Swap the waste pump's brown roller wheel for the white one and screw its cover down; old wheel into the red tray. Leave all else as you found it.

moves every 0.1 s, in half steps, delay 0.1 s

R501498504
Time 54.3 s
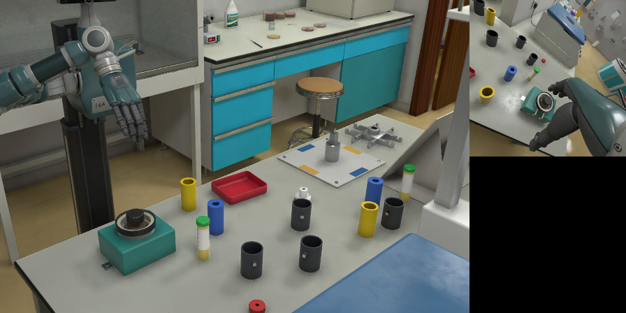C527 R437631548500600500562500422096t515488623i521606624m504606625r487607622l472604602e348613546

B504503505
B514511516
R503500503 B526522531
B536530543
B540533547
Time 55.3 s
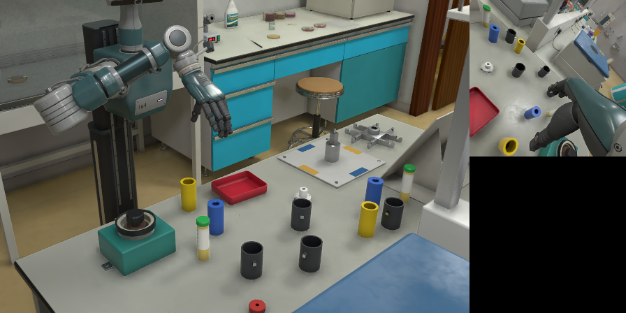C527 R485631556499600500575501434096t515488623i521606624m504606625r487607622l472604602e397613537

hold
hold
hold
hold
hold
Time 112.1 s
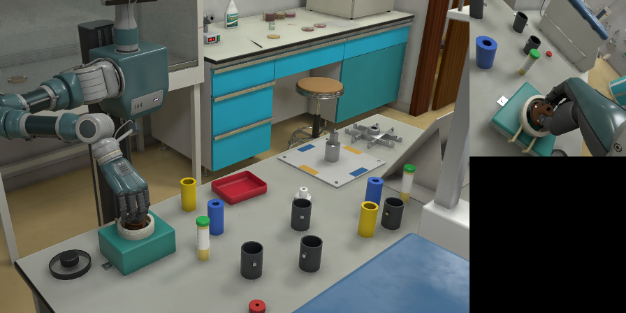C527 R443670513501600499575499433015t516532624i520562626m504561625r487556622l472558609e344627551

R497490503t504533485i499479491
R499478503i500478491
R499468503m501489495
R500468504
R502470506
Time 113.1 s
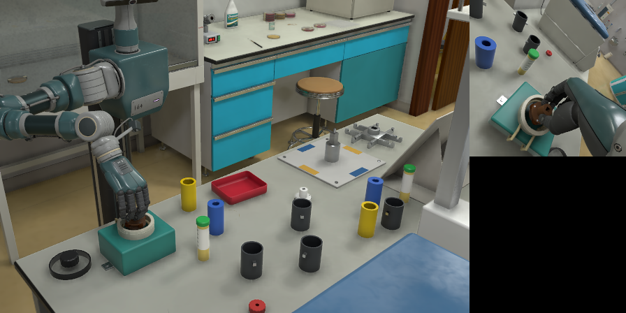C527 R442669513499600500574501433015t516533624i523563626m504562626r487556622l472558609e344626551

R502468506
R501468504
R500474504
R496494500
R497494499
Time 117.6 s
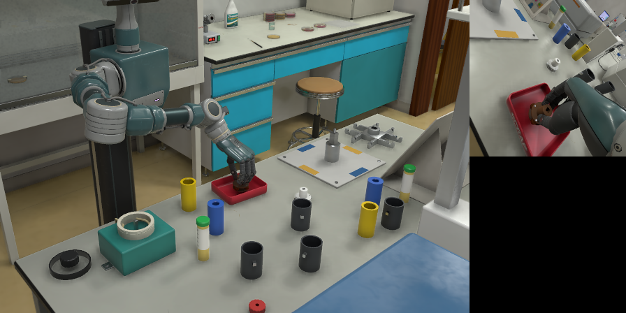C527 R507690588500600500594500465015t518531625i521562626m504560626r487553622l472555609e424624542

hold
hold
Rt500515496i499490497m501496499
R499498503t500505499i500497499m500499500
R499496503t500499500i500501500m500501500r500501500l500501500
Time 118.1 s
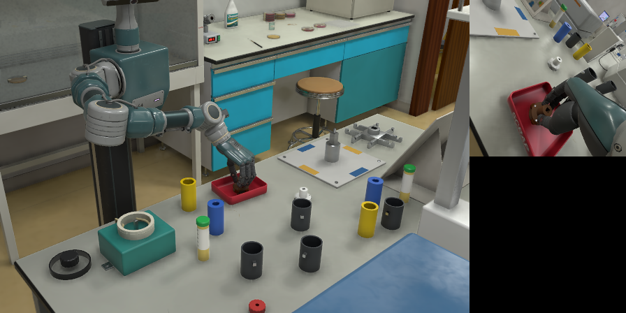C527 R507690588500600500594499465017t518530625i521563626m504560626r487553622l472555609e424624542

R501494502t500499500i500501500m500501500r500502500l500502500
R501480502t500499500i500502500m500502500r500503500l500503500
R501466504500502500500t500498500i500502500m500502500r500503500l500503500
R512452502500508500500t500495499i500505499m500507499r500507500l500507500
R525452499500514500500t499491499i500509499m500511499r500514500l500513500
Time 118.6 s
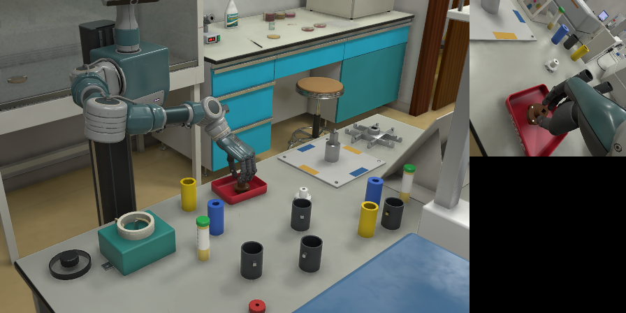C527 R508684588500600500593500462024t518527625i521566626m504564626r487558622l472559609e424620542

R552466490500524500500t498487499i500512499m500514499r500519500l500519501
R576486485500534500500t498491500i500510500m500511500r500514500l500516500
R600498480500546500500i500505500m500506500r500510500l501511500
R612500479500554500500
R616498478499558498500
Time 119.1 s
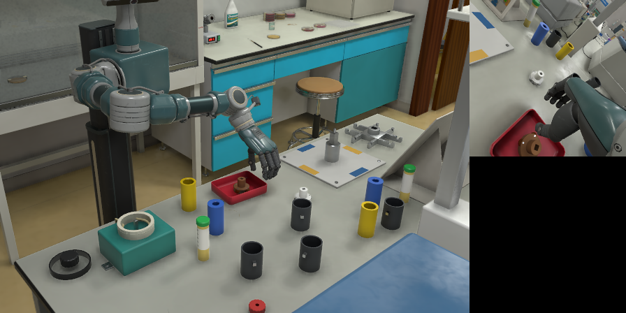C527 R529680583500600501575501434049t515515624i521579626m504579625r487578622l473581610e443619553

R612498477497556499500
R597502479497546499500
R580508484499536498500
R551516488499524498500e545542553
R526522496497514499500e525548531
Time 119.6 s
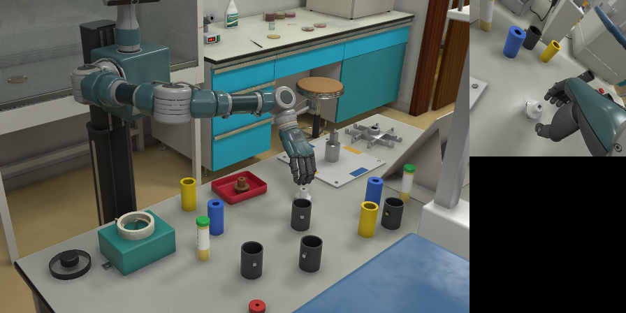C527 R553681579500600500545501411049t515515624i521579626m504579625r487579622l473582610e463624572

R508518499
R500506500499502498500
R498498501
hold
hold
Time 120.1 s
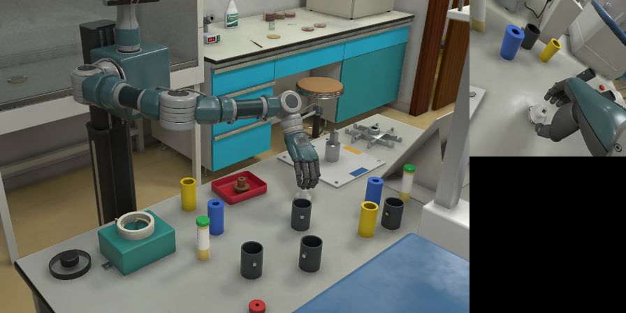C527 R554684578500600500542500409049t515515624i521579626m504579625r487579622l473582610e464628574

hold
hold
R498500501
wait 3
R497504499t500506500i500495500m500495500r500494500l500497500
R497508493
R496512491i500495500m500495500r500494500
R496516491t500504500i500494500m500495500r500494499l500497500
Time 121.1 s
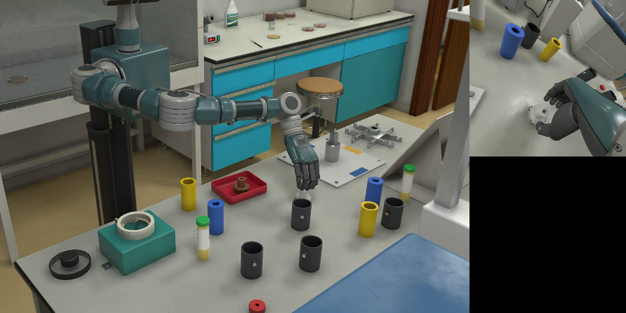C527 R554685577500600500542500409040t515519624i521574626m504575625r487574622l473579610e463629573

R498518494t500504500i500494500m500495500r500494499
R499518498i500494500m500495500r500494500l500497500
R501516502t499504500i500494500m500495500r500495500l500497500
R499514503t499504500i500494500m500495500r500495500l500497500e504522505
Rt500504500i500494500m500495500r500495500l500497500e498524501
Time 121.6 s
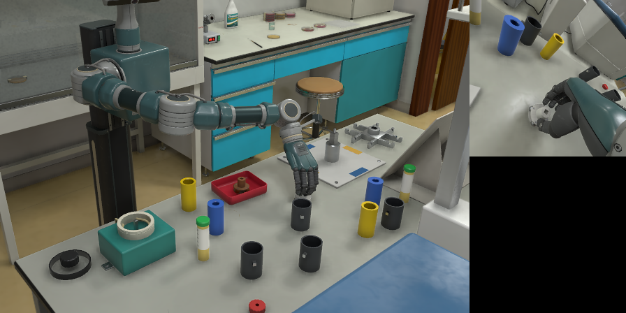C527 R554690576500600500542500409027t515525624i521565626m504567625r487565622l473575610e463632573

R498502501t500504500i500494500m500495500r500495500l500496500
Rt500505500i500494500m500495500r500495500l500496500
Rt500500499i500499500m500495500r500495500l500495500
Rt500502499i500497499m500499499r500495500l500494500
Rt501510498i499494498m500498499r500496500l500490500
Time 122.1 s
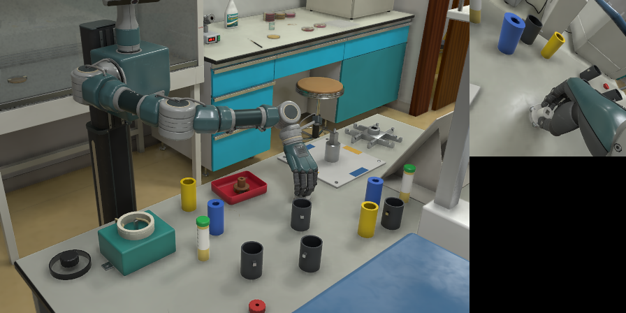C527 R553690576500600500542500409019t515526624i521560626m504561626r487557622l472568610e463634573

Rt502517496i499491497m500498498l500489500
Rt502518495i499491497m500496498
R499496503t502518495i499489497m500495498r500499500l500495499
R499478503i499489496m501494498
R498456501t501516495
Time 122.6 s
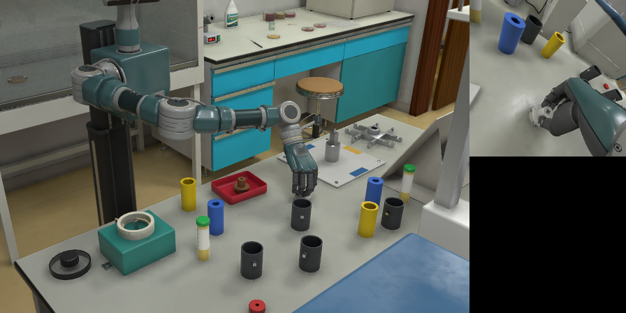C527 R553690576500600500542500409016t515530624i521559626m503562625r487554622l472556609e463633573

R492426497498498501500
R483406494500496500500t501517495i500488496e488462481
R466404485500494500500t502518495e473460465
R449418475500492500500i499488496
R427438462500492500500m500493497
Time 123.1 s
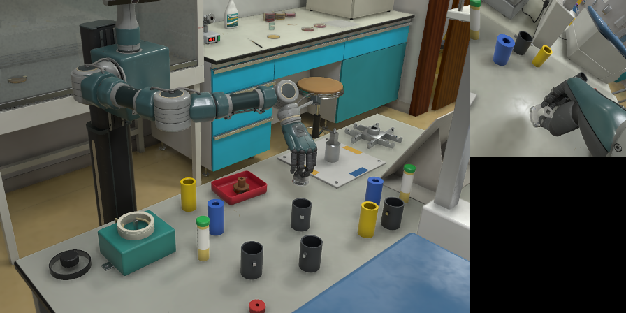C527 R549670573500600500545499411015t515530624i522558626m504562626r487554622l472555609e457623565

R410458452500490500500
R396480444501490502500
R390492440501490502500
R388498441501488502500
R388498441500488500500
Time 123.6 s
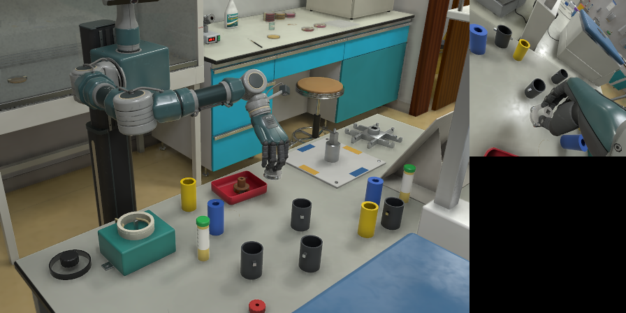C527 R521662557501600500554499416015t515530624i521559626m504562626r487554622l472555609e430620545

R389500443500488500500
R388500441501488502500
R390498440501488502500
R390498440501488502500
R391498442500488500500
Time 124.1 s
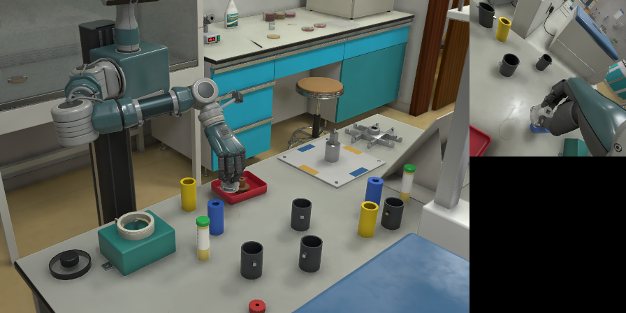C527 R494662542501600500562500422015t515530624i521559626m504562625r487554622l472555609e396623536

R390498440498488501500
R388498441499490503500
R388498441501490502500
R391498442500490500500
R391500442500492500500
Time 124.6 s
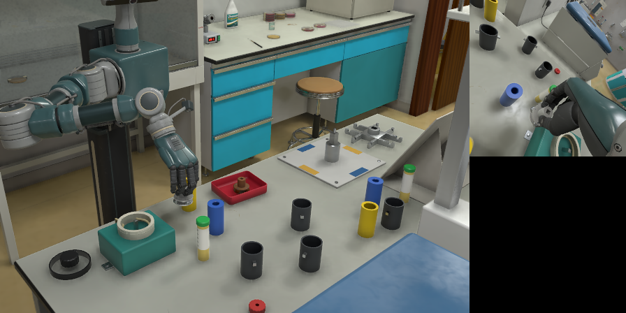C527 R465662526500600500570500429015t515530624i521559626m504562625r487554622l472555609e363626542

R400500447500492500500
R413500453500494500500
R440508468
R466514484
R487510494
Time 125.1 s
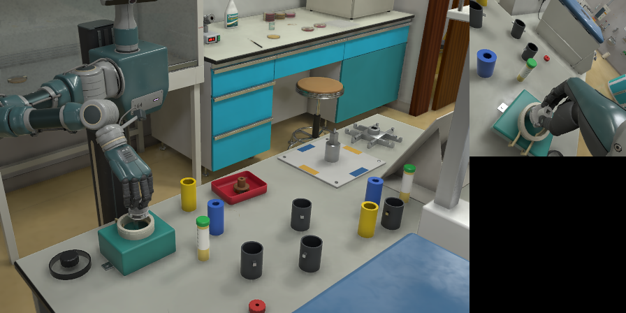C527 R443663513500600500573500432015t515530624i521559626m504562625r487554622l472555609e346627550

hold
hold
hold
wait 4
R502500506t503526490i499484493m501491496
R505504507t503528489i499483493m501490496
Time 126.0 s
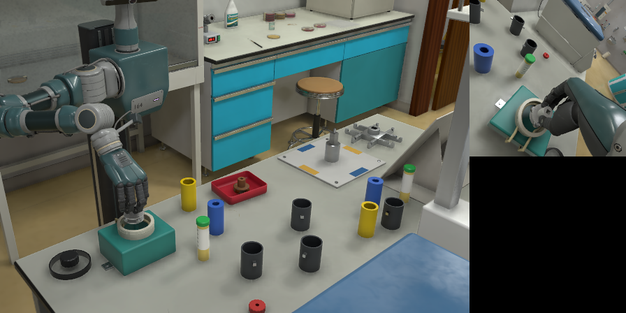C527 R443664513500600500573500432015t515530624i521559626m504562625r487554622l472555609e345627551

R505508507t504529489i498482493m501489496r500499500l500499500
R501510504i498482493
R499510503m500488495
R499512503
R498518505
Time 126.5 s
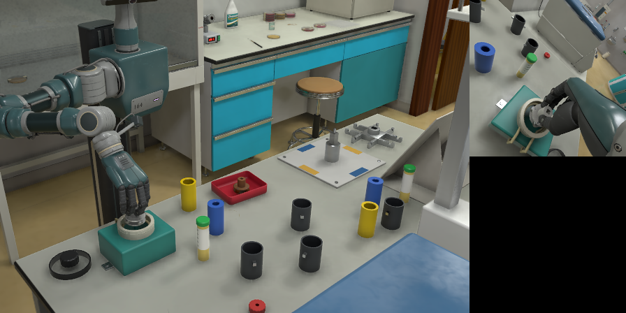C527 R443666513501600500573499432014t515531624i522558626m504561626r487553622l472554609e345627551

R496526506
R495534504
R495540504t503529488m501490497
R494548502
R494556500
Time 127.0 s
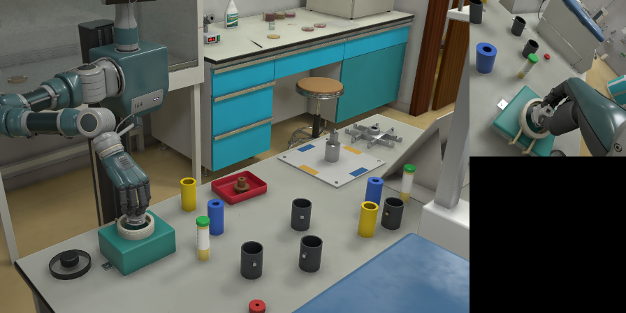C527 R444669514502600498574497432013t516531624i522558626m504561625r487553622l472554609e345627551

R493558498
R494556500
R496558500504500505500
R496558501
R496550501
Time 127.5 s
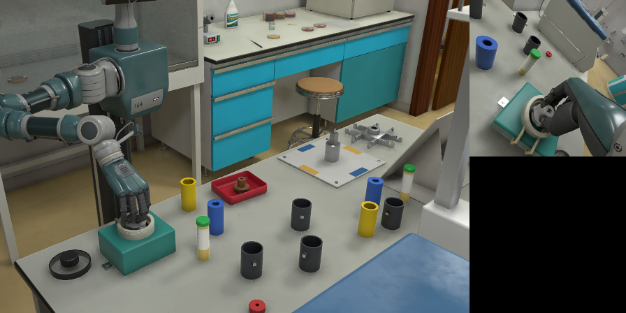C527 R443673513502600498574497433013t515532623i522558626m504562626r487553622l472554609e344628551

hold
hold
R497542503t504530488i498482492m501488496
R497548503t504531487i497481492
R497548503
R497546503
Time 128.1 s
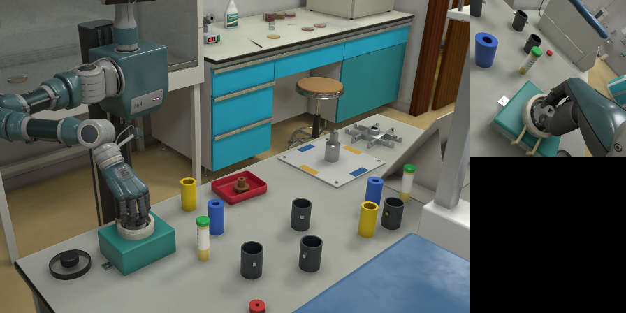C527 R443674514502600498574497433013t513532623i519558626m503563626r487553622l472554609e344628551

hold
hold
R494528500
R495512498t506528489i502482493
R497502497
R497494499t505526490i501483494m501489496
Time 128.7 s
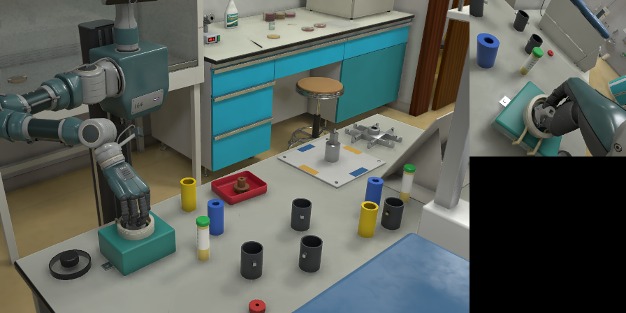C527 R443674514501600499574499433013t514532623i521557626m503563626r487553622l472554609e345628551

R498494501i499484494
R498494501t503525491
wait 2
R498494501t501513496i500492497m501494498
R498492501t500500499i500499500m500499500
Rt500499500i500501500m500501500r500501500l500501500
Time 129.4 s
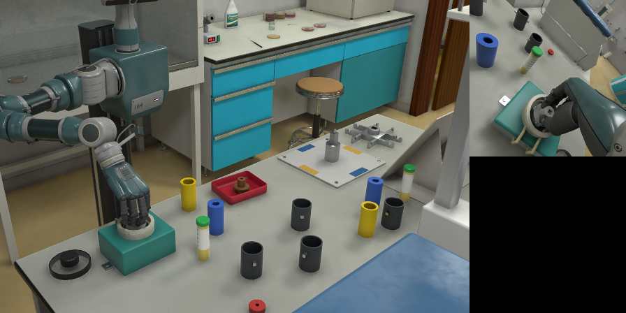C527 R443673513500600500574500432016t514530624i522558626m503564627r487553622l472554609e345628551

R498488501t500499500i499501500m500502500r500502500l500502500
R498476501t500499499i499502499m500502499r500503500l500503500
R496462501t500498499i499502499m500502499r500504500l500504500
R486456497500502500500t500492500i500511499m500507499r500509499l500512500
R469460493500504500500t500488501i500516499m500511499r500520500l499517501
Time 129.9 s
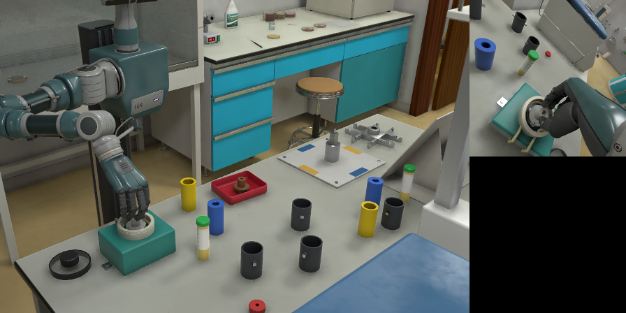C527 R442667513500600500573500432024t514526623i521563626m503568626r487558621l472561609e344627551

R439476481500508500500t501485501i500518500m501514500r500523500l499518501
R414492472500510500500t501484501i500516500m501516500r500517501l500521500
R394502465500514500500t500490500m501510500r500513500l501513500e439502552
R388508462500516500500t500495500l502506500e442506555
R394524465500516500500l501503499e448506553
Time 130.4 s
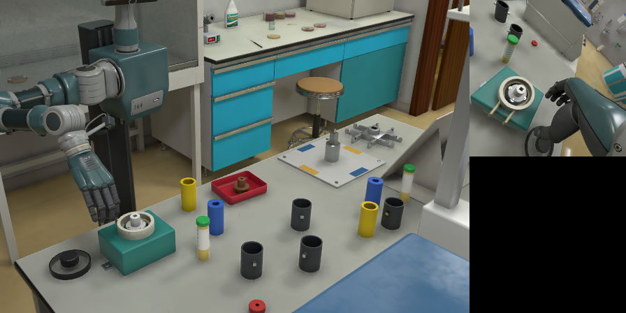C527 R419664504500600500566500425063t515508624i521586626m504586626r487585622l472587610e331627562

R408544470500514500500e459502544
R438568479500512500500e471500531
R463582489498510501500l500501500e486496519
R486574497498506501500e495498504
R496552501
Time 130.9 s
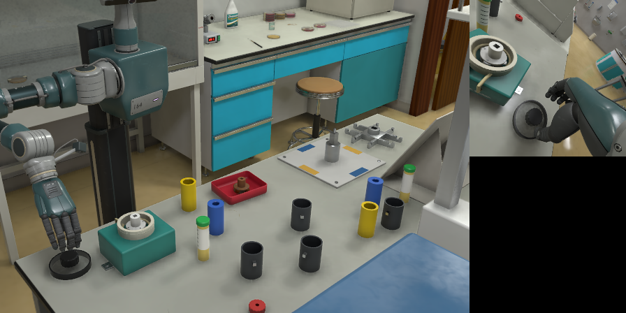C527 R404682499500600500558500419064t515507624i521586625m504587626r487586622l472589609e325627570

R501524502500502500500
hold
R501498504
hold
R501500502t500503500i500498500m500497500r500497500l500498500
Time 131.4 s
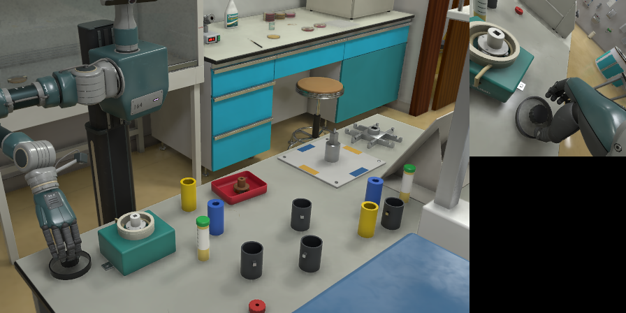C527 R404684499500600500558500418064t515507624i521586625m504587626r487586622l472589609e325627570

R500510500t500505500i500495500m500495500r500495500l500495500
R500522500t500505500m500495500r500495500
R501528502t500505500i500495500m500495500r500495500l500496500
R501526502t500504500i500495500m500495500r500495500l500496500
R501522502t500504500i500495500m500495500r500495500l500495500
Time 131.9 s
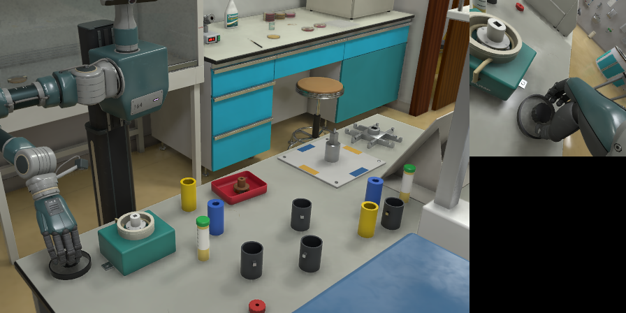C527 R404690499500600500558500418050t515514624i521579626m504579626r487579622l472582609e326627569

R501516502t500504500i500495500m500495500r500495500l500496500
Rt500504500i500495500m500495500r500495500l500496500
R501502502t500504500i500495500m500494500r500495500l500495500
Rt500504500i500495500m500494500r500495500
Rt500504500i500494500m500494500r500495500l500495500
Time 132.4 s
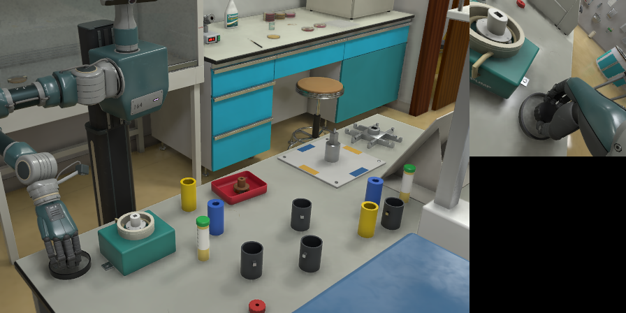C527 R404692498500600500558500418037t515519624i521572626m504571626r487571622l472575609e326627568

Rt500499500i500499500m500494500r500495500l500495500
Rt501512498i500494499m500497499r500495500l500493500
Rt502526493i500488496m500495497
Rt503536488i500483495m500493496
Rt502533489i499483495m500491496
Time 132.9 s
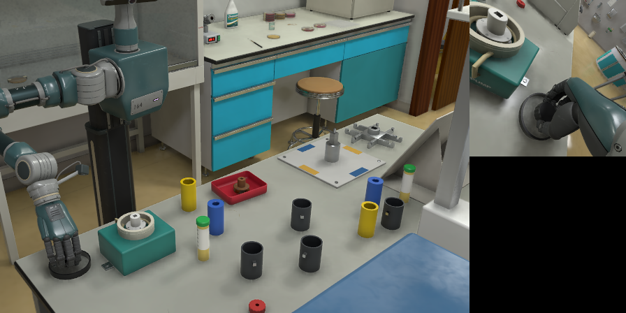C527 R404692498500600500558500418032t516523624i522570625m504570625r487565622l472567609e326627568

Ri499481494m500488496r500498500l500498500
R499496503i499480494m501487496
R499482503i499480494m501487496
R501462504500498500500
R501436504500494500500
R503414503500490500500e495506504
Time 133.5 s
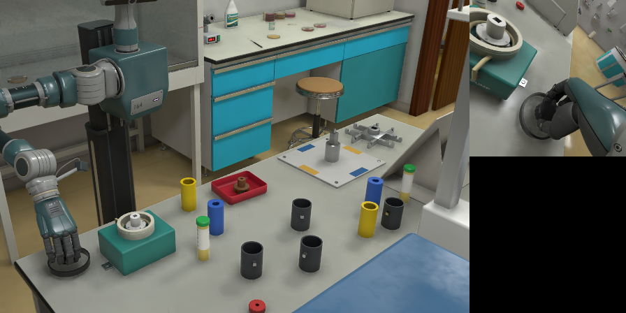C527 R404687498500600500558500419032t515523624i522570625m504570626r487563622l472565609e325627569

R513402506500488500500e500510496
R527404513500484500500
R549420521500482500500
R569442528501482502500
R589466536501482502500
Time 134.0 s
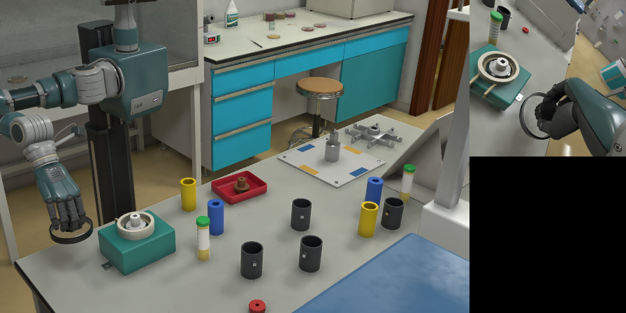C527 R412664501501600500569499427032t515523624i522570625m504570626r487563622l472565609e329627565

R602484539500480500500
R604494541500480500500
R597498539500484500500
R578506534499488498500
R555516525499492498500
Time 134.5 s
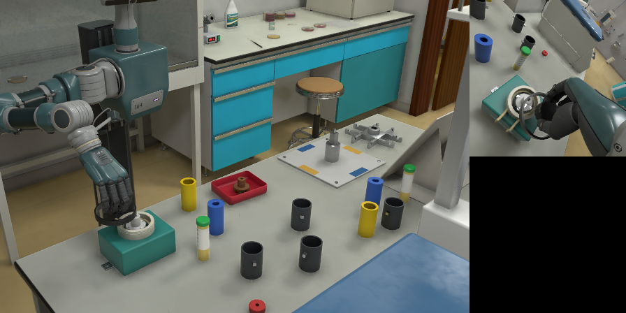C527 R437661511500600500579500439032t515523624i522570625m504570626r487563622l472565609e342627553

R529522514
R511524506500498500500
R501514504
hold
hold
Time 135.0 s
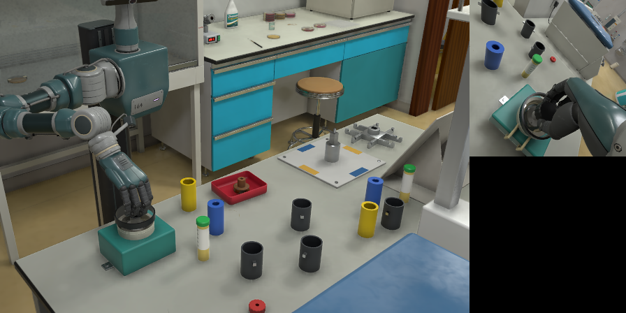C527 R442666513500600500581500442032t515523624i522570625m504570626r487563622l472565609e344627551

hold
R501502502
R500506500500502500500
R500510500500516500500
R501510502500530500500
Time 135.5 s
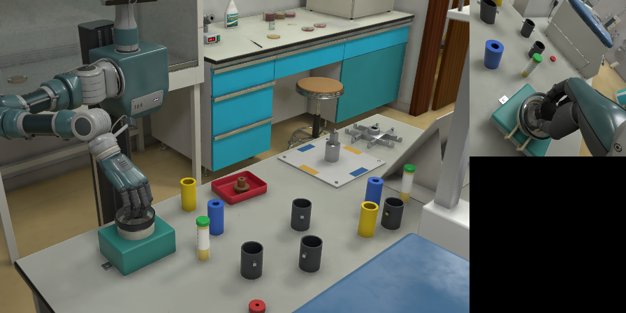C527 R442668512500600500578500438032t515523624i522570625m504570626r487563622l472565609e344627551

R501506504500536500500
R501504502498538501500
R501502502498538501500
R501502502500538500500
R499502503500536500500
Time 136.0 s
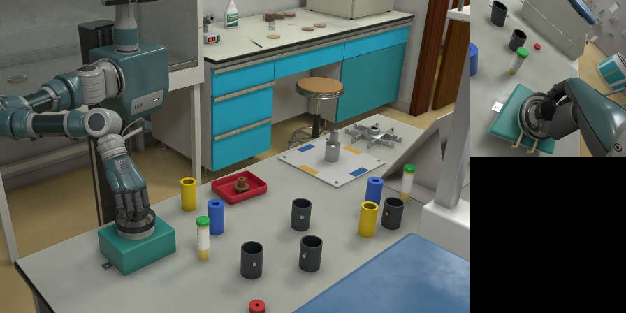C527 R443669512500600500553500415032t515523624i522570625m504570626r487563622l472565609e348628549

R499502503500532500500
R499502503500520500500
hold
hold
R501502502501526502500
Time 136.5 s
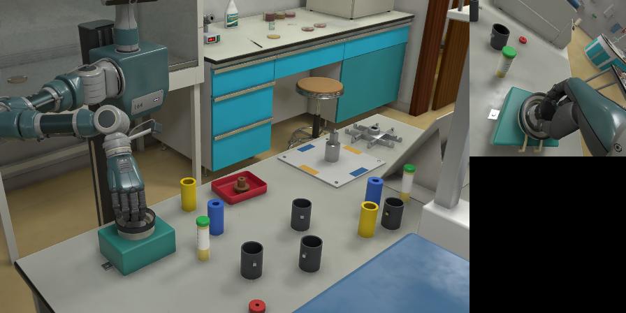C527 R443669512501600499539499408032t515523624i522570625m504570626r487563622l472565609e350628548

R500502500501556502500
R500502500503582501500
R498502501503598501500
R498502501501606502500
R498502501501606502500
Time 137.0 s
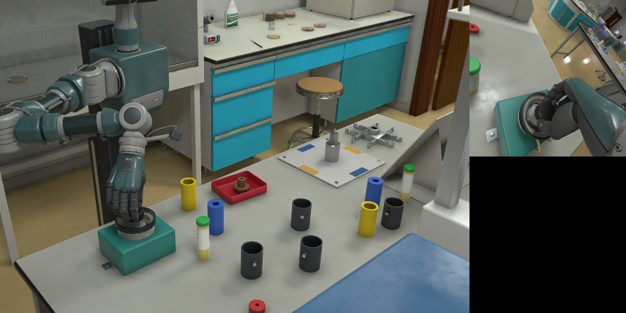C527 R443669512500600500468500405032t515523624i522569625m504569625r487563622l472565609e368630540

R498504501503592501500
R496502501503576501500e553414492
R494502502500570500500t505532489e547410499
R494502502500580500500e553426503
R494502502502594499500e560440504
